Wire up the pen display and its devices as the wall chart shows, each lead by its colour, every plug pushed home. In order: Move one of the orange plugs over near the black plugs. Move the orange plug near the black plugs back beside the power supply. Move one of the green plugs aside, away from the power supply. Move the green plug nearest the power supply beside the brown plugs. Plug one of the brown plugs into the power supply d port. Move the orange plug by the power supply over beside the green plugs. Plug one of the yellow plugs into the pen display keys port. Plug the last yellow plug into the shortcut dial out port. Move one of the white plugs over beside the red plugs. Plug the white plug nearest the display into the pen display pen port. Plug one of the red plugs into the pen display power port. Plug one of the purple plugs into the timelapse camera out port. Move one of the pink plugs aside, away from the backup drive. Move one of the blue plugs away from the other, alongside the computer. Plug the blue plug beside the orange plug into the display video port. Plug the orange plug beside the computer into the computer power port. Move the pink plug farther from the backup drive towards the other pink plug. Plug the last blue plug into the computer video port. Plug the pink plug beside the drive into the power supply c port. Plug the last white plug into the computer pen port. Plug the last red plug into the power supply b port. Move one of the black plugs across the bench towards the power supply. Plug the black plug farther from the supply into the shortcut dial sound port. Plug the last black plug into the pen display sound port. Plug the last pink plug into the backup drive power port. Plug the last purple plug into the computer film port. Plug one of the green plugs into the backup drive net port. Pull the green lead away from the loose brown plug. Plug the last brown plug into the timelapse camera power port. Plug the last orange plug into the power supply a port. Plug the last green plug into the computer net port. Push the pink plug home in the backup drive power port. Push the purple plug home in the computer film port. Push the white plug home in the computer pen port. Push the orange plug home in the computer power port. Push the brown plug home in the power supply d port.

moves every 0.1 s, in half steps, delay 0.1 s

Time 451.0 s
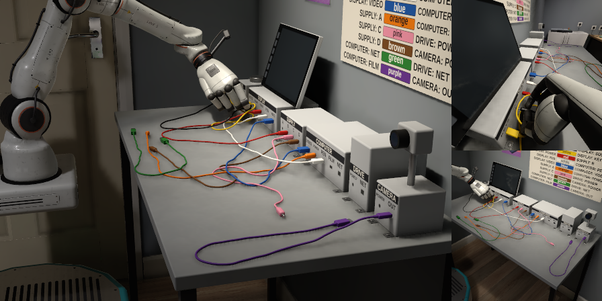C518 R515627734554583514522503402000t521556653i526580657m509564589r486562579l468559572e390536704

R493500499
hold
R496498497
hold
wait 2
R500500496
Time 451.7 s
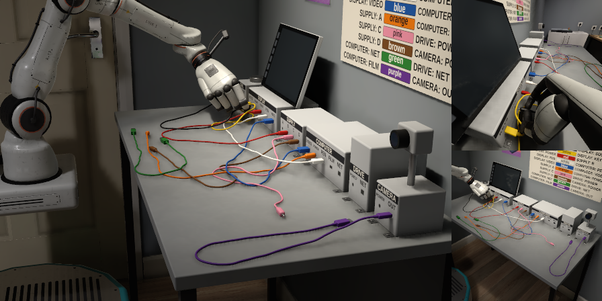C518 R514627734553583514522503402000t522556653i526580657m509564589r486562579l468559572e390535704

hold
hold
R498498496
hold
hold
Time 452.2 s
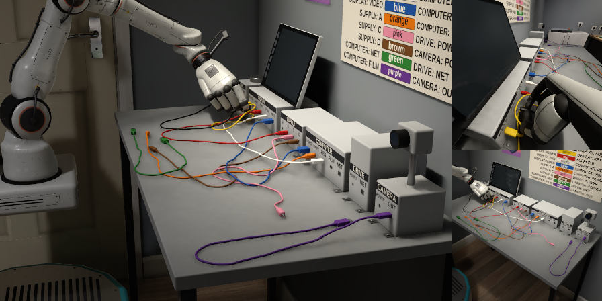C518 R514627733553583514522503402000t522556653i526580657m509564589r486562579l468559572e390535704

R504496500
R507496501
R504498500
hold
hold
R504498500
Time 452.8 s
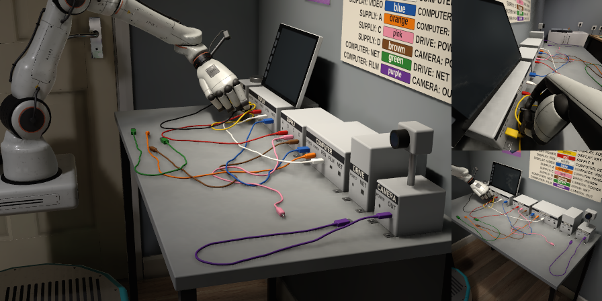C518 R515627733553583514522503402000t522556653i526580657m509564589r486562579l468559572e390536704

R505498502
hold
hold
R508498502
R509498504
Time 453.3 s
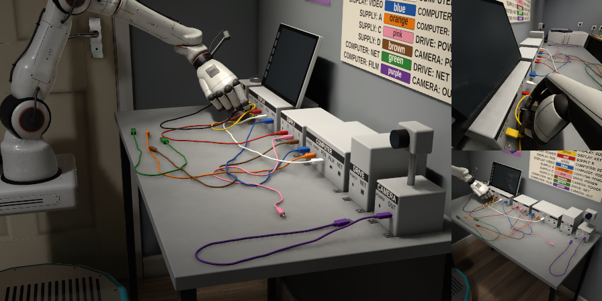C518 R515627734553583514521503402000t521556653i526580657m509564589r486562579l468559572e391536704

hold
hold
R498496501
R490496499
R491494500
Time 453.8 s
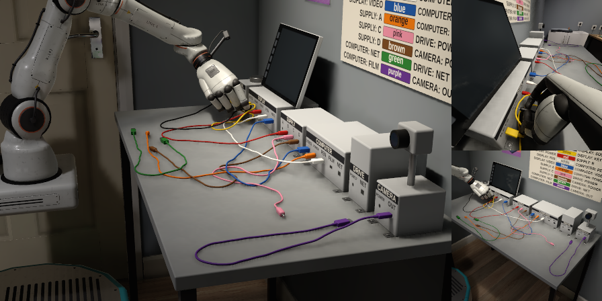C518 R515627734554583514522503402000t522556653i526580657m509564589r486562579l468559572e390535704

R494492501
hold
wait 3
R498498496
hold
hold
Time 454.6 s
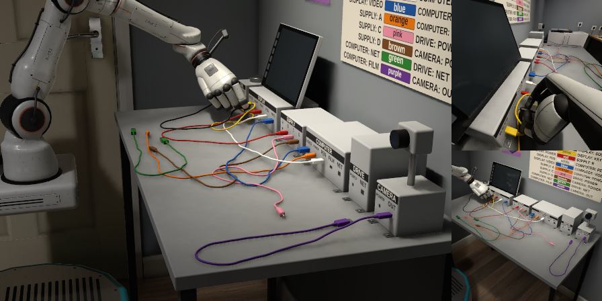C518 R514626734553583514522503402000t522556653i526580657m509564589r486562579l468559572e389535704

R499498498
hold
hold
R498498496
hold
hold
R499498498
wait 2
R504498500
R510498501
hold
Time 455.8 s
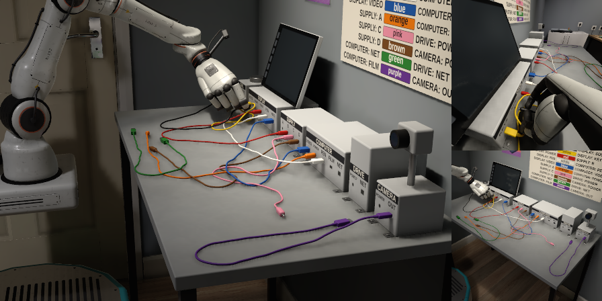C518 R515626734553583514522503402000t522556653i526580657m509564589r486562579l468559572e390536704

hold
hold
R504496500
R505496502
R505496502
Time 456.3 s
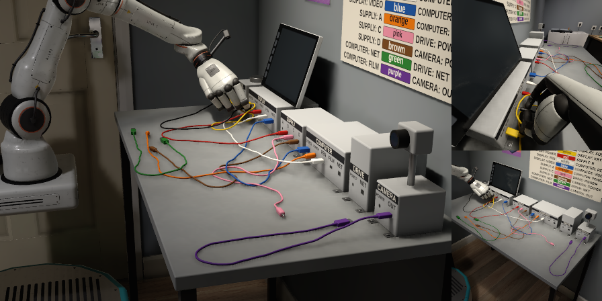C518 R515627734553583514521503402000t521556653i526580656m509564589r486562579l468559572e390536704

hold
hold
R508496502
hold
R508496502
hold
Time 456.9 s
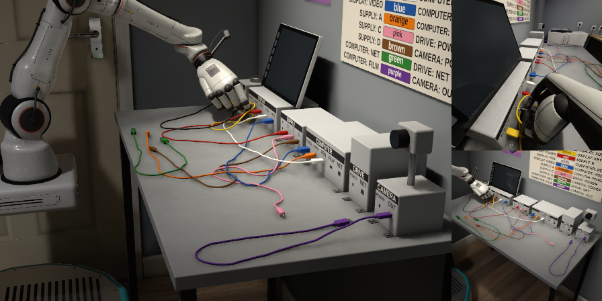C518 R515627734553583514521503402000t521556653i526580656m509564589r486562579l468559572e391536704

hold
R500496500
R493496499
R493498499
R495500498
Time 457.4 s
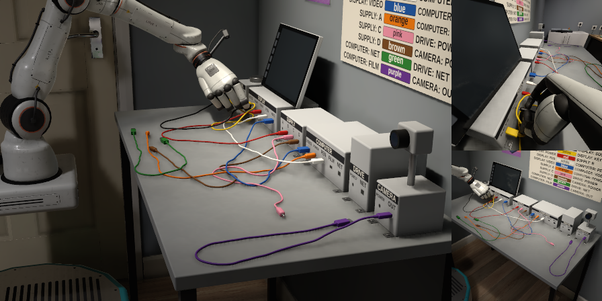C518 R514626734554583514522503402000t522556653i526580656m509564589r486562579l468559572e390535704

hold
hold
hold
hold
R498498496
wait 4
R499496498
hold
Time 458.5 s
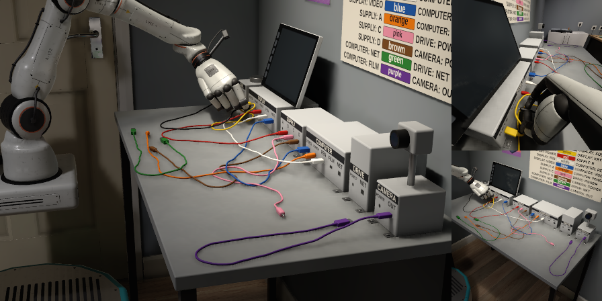C518 R514627734553583514522503402000t522556653i526580657m509564589r486562579l468559572e390535704

hold
hold
R504498498
R508498498
hold
hold
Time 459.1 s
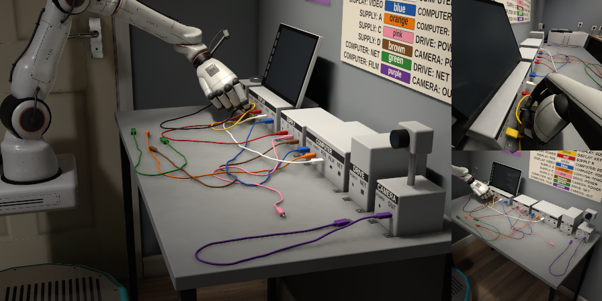C518 R515627734553584514521503402000t522556653i526580657m509564589r486562579l468559572e390536704

R497498499
R492498498
R490498499t505518491i504481489
Rt505516492i504483490
R497498499
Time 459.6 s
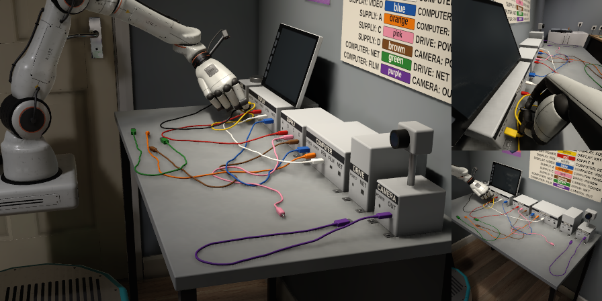C518 R514626734554583514522503402000t522556653i526580657m509564589r486562579l468559572e389535703

hold
Rt504518491i493484490
Rt506514493i491489494
Rt507514493
Ri496486492
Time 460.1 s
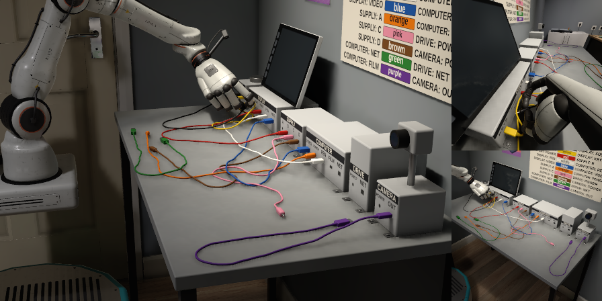C518 R514626734553583514522503402000t519557654i530578657m509564589r486562579l468559572e389535704

Ri502484490
hold
hold
hold
Rt503517491i494486491m500500501r500499501l501500501
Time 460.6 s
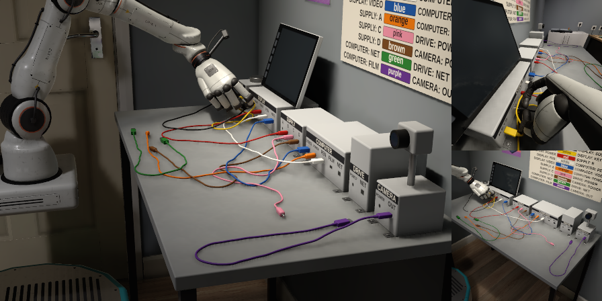C518 R514627734553583514522503402000t523556655i536577657m509564589r486562579l468559572e389535703

R497498499i494485491
R483500498499498503500t504518490i495484490
R464504497498496508500i496483489r500500499
R454506500497488511500
R457510505497480511500t507519490i501480487m500500499
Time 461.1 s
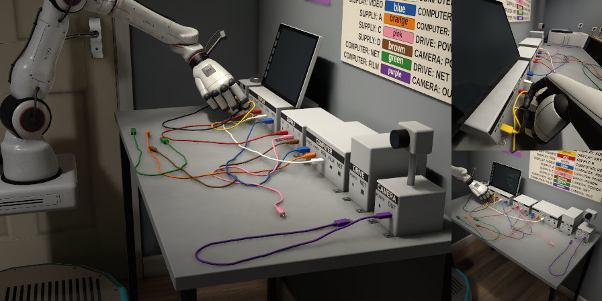C518 R509628734550586514524502403000t520556654i528579658m509564590r486561580l469559573e386533702

R460514510497476511500t507519489i503479486
R463516515499472510500t507520489
R472514515499470507500t507521488i505478485
R481514515498474505500
R488512511498478505500
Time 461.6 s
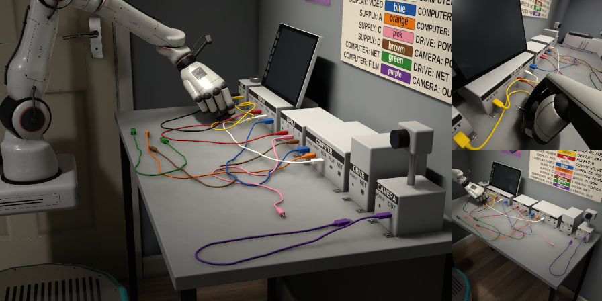C518 R499632738538590523547502412000t520556655i526579658m509564589r486561580l469559573e379531697

R491508509499484503500
R496504505501490502500
R496504502
hold
Rt505521488i505477484
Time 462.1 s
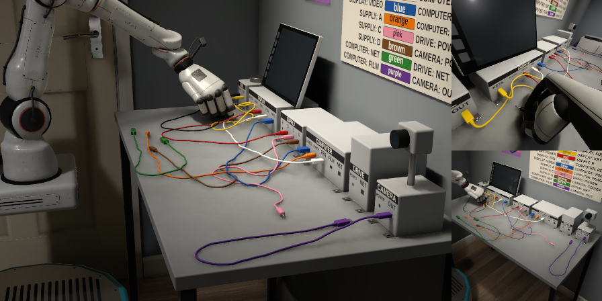C518 R497634740534590526556503417000t520556655i526579658m509564589r486561580l469559573e378530696

Rt504518490i504480487
Rt502508496i502491495
Rt499500500i499500500
Rt499499500i498501500
Rt500498500i499502500
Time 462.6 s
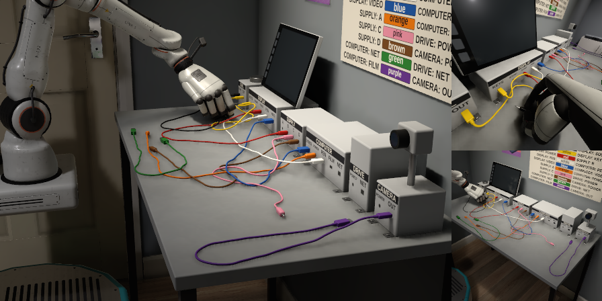C518 R497634740534590526556503417000t520556655i526580658m509564589r486561580l469559573e378530696

Rt500497500i499503500
Rt500495500i499505500m500500501r500500501l500500501
Rt502492500i499506499m500499507r500498506l500500504
Rt503495500i500504499m500497510r500498505l501497507
Rt503498500i500500499m500498511r500498509l501498504
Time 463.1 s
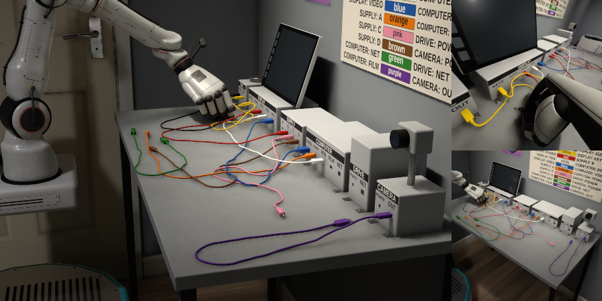C518 R497634740534591526556503417005t521548655i525586658m509563593r486559583l469559575e378530696

Rm500500508l501498506
Rt501501500m500500503r500499507l501499506
Rm500500503r500500503l501498504
Rm499500503r500499502l500500502
Rl500500501
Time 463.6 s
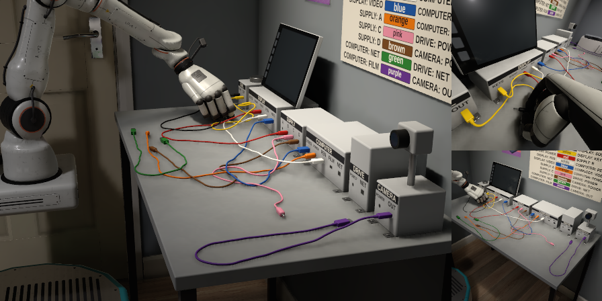C518 R497634740534590526556503417004t524548655i525586657m509561603r486558593l470555584e378530696

R499496498r500500501
R499466494
R499428485499502498500
R499420460497504499500
R498440433497506499500
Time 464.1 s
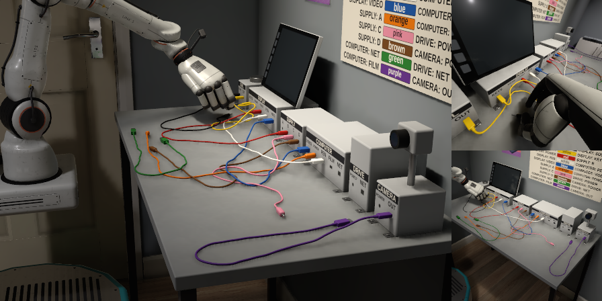C518 R497623736535590525555502416004t524548655i525586657m509561605r486557594l469556585e373529693

R501462413497506499500
R501476404497504499500
R500488411497504499500
R499494419
R500498436
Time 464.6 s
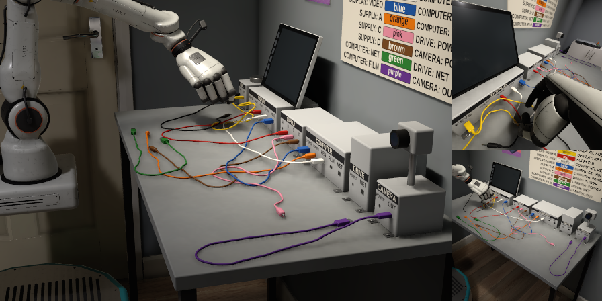C518 R498617713536590522552500415004t524548655i525586657m509561605r486557594l469556585e365527686

R498500451i501499500
R499498473
hold
Ri499500499
hold
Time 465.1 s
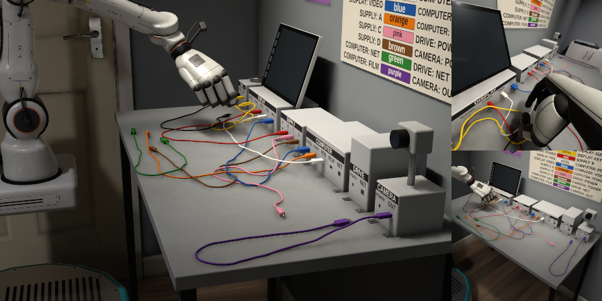C518 R498617706536591522552500414004t524548655i526585657m508561605r486557594l469556585e363527684

hold
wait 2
R500500500
hold
Ri501499500
hold
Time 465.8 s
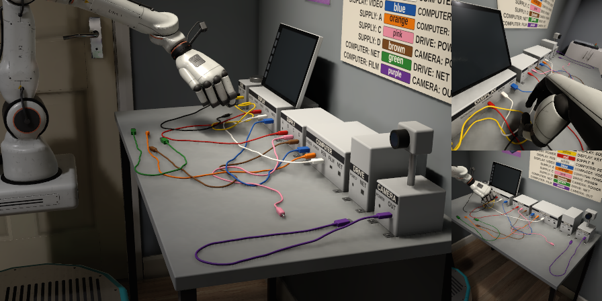C518 R498617706537591521551500414004t524548655i526585656m508561605r486557594l469556585e363527685

hold
R520526494500486504500t501501500l501500500
R540554490499474507500t501503499i500497499m500500498r500500498l501500499
R541560487499476507500t500501500i499499500m500501500r499500500l501500500
R529548491500482504500m500500501r500500501
R517538493501488502500r500500501l500500501
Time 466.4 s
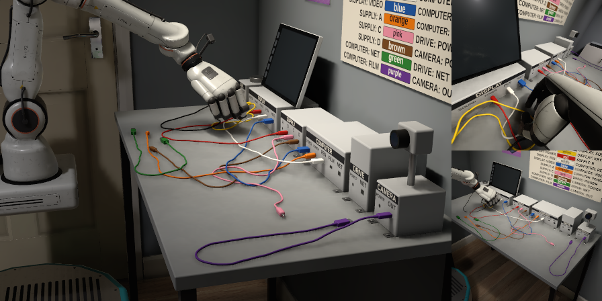C518 R506629705527593526565503424002t524550654i526584656m509562604r486557593l470556584e372528686

R507530496m500500501
R501522497
R499518498
R497508499
hold
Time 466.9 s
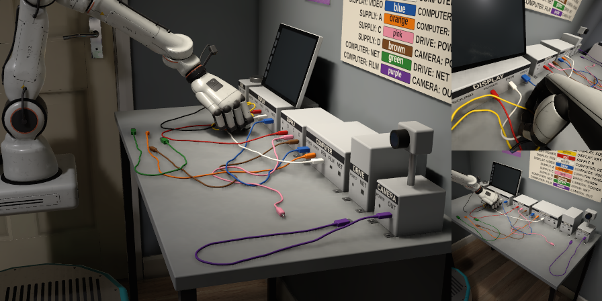C518 R507635705526592527567503426002t524549655i525584657m509561605r486557594l470556585e376529687

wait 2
Rt500503500i500497500
Rt500505500i500495500
hold
Rt500504500i500495500
Rt500503500i501495500
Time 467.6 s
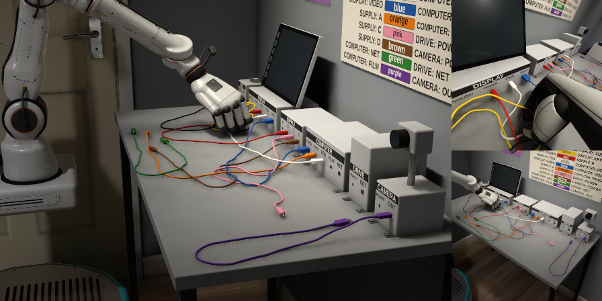C518 R507635705527592527567503426000t524554655i526581657m509561605r486557594l470556585e375529687

Rt500503500i501495500
Rt500504500i501494500
Rt500504500i500494499
Rt500505499i500494498
Rt500502498i500497498
Rt501505497i501494497m500501497r500500497l500500497
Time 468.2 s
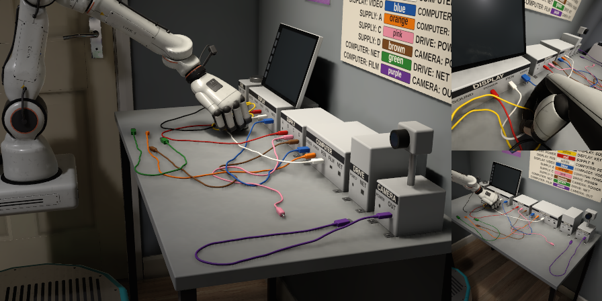C518 R507635705527592527567503426000t524557655i526576658m509561605r486557594l470556585e375529687

Rm500500495r500500496l501500496
R491494491r500500496
R482490483m500500495r500500496l501501496
R478490480500498500500m500500496r500500496
R478494480500496500500m500500496r500500496l500501497
R478496480500494500500m500500496r500501496l500501497
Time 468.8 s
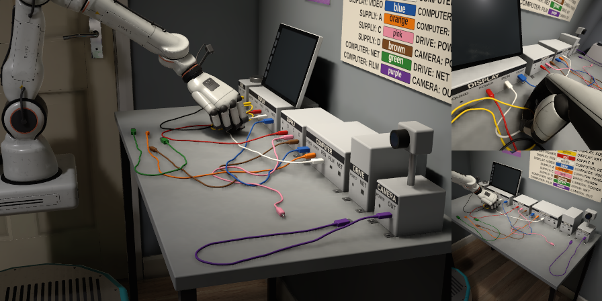C518 R503633702526592527568502426000t524557655i526575657m509562597r486557587l470557579e370528685

R478498480500492500500m500500496r500501496l500501497
R482500483500492500500t500506497i501494497m500500496r499501496l500501497
R486500487t501507497i502493496m500501496r499501497l500501497
R492500493500498500500i502492496r499502498
R496500497t501508496m500502498r500502498l500501498
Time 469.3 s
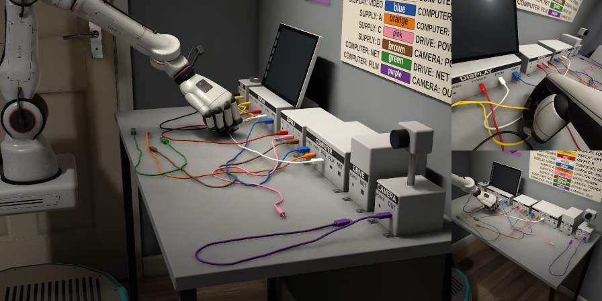C518 R499633697525592529571502430000t525557655i527575657m509563591r486558581l469558574e365527684

hold
Rm500501499r500502498
hold
R500504500t500504498i500497497m500499503r500500502l501499502
R500508500t500496499i499505499m500499508r500498505l501498505
Rt500490500i498511500m500498514r500497511l502496509
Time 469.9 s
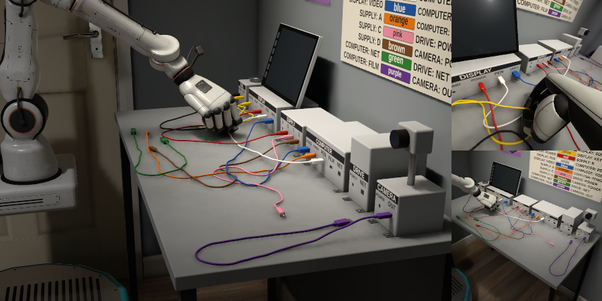C518 R499634697525592529572502430000t525557654i527576656m509563593r486560582l469558574e366527684

Rt500489501i498511500r500498507l501497509
Ri498510501m500500507
Rt500498500i499507500m500500503r500500503
Ri499505501l500500502
R499492498r500500503
